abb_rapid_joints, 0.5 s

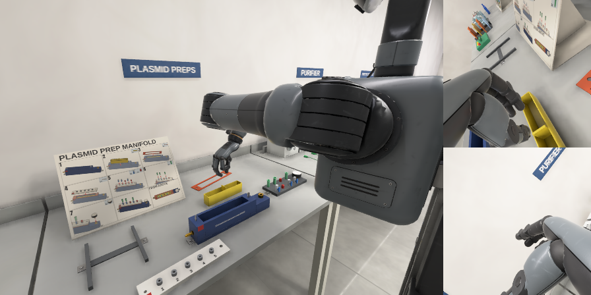R joints -38 31 70 128 -78 38 -121, 346 -492 495, 87 49 6, 48 -87 5, 96, tips 17 -13 122, 29 106 124, 6 107 125, -18 107 121. L joints 90 13 -89 53 -104 105 -40, 561 -19 128, -2 -1 -100, -9 -100 1, 23, tips 17 -27 124, 25 -67 125, 6 -66 124, -13 -40 67. Torso joints 726. Base. Camera -14 536 491, 69 -66 -30, -70 -72 -2
T_ROB_R: MoveAbsJ [-38.3,30.8,70.3,128.3,-78.3,38.2,-120.9], vmax, fine, tool0;
T_ROB_R: g_MoveTo 96.0;
T_ROB_R: Set_thumb [16.8,-12.7,121.9];
T_ROB_R: Set_index [29.1,105.9,123.5];
T_ROB_R: Set_middle [5.6,107.0,124.6];
T_ROB_R: Set_ring [-18.0,106.8,121.1];
T_ROB_L: MoveAbsJ [89.7,13.0,-88.8,52.8,-103.8,105.2,-40.1], vmax, fine, tool0;
T_ROB_L: g_MoveTo 23.0;
T_ROB_L: Set_thumb [16.7,-27.0,123.8];
T_ROB_L: Set_index [25.3,-66.5,124.6];
T_ROB_L: Set_middle [5.6,-66.4,124.4];
T_ROB_L: Set_ring [-13.1,-40.2,66.8];
Set_torso [725.8];
Set_base [0.0,0.0,0.0];

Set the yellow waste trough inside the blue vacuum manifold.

T_ROB_R: MoveAbsJ [-38.2,30.8,70.3,128.2,-78.1,38.3,-121.2], vmax, fine, tool0;
T_ROB_L: MoveAbsJ [88.0,9.3,-90.0,48.7,-105.4,103.5,-39.7], vmax, fine, tool0;
T_ROB_L: g_MoveTo 23.4;
T_ROB_L: Set_thumb [17.2,-26.2,123.8];
T_ROB_L: Set_index [25.2,-66.7,124.7];
T_ROB_L: Set_middle [5.6,-66.7,124.5];
T_ROB_L: Set_ring [-13.1,-39.9,67.1];
Set_base [0.2,0.0,0.0];
